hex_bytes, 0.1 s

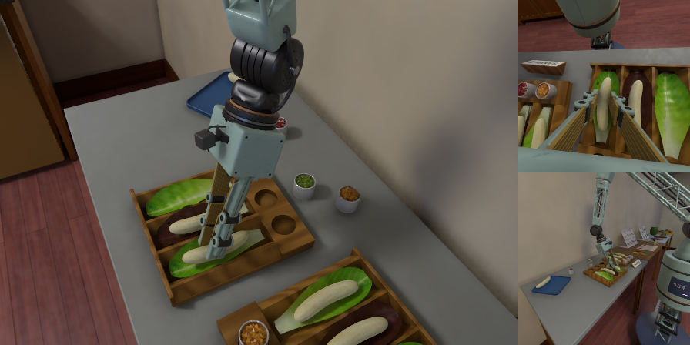R -60 624 416, -25 89 -37, -43 24 87, 28. Base. Camera 689, 3 73 69, 100 -4 0

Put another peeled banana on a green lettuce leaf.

80180B80A800800800D6E800800800
